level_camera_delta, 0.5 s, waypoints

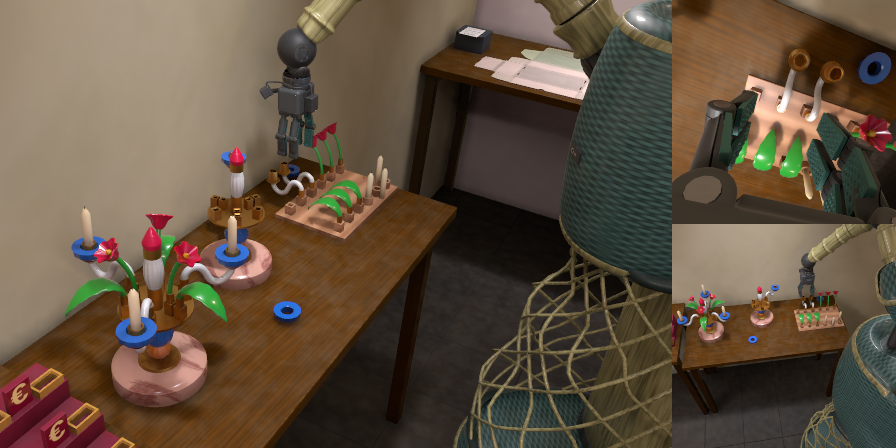R -36 729 1511, 4 100 -2, 43 0 90, 64. Base. Camera 885, 4 53 85, 100 -8 0

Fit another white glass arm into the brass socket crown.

R501515500500503500462 B500500500
